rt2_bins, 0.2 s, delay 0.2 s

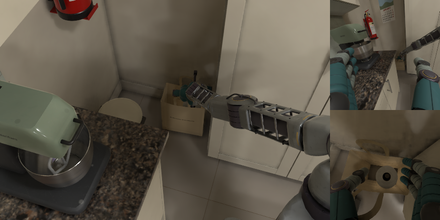R 644 -883 323, 19 -57 -80, -97 -24 -6, 116, tips 0 -74 232, 37 71 235, 0 71 235, -37 71 235. L 494 219 1087, 38 -92 -7, -91 -35 -22, 202, tips 0 120 232, 37 -117 234, 0 -117 234, -37 -117 234. Camera 331 395 1968, 21 -55 -81, -95 -31 -3

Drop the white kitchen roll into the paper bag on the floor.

0 127 127 151 128 128 128 94 128 128 128 128 128 128 128 128 128 128 128 128 128 128 128 128 128 128 0 128 128 128 128 128 128 128 128 128 128 128 128
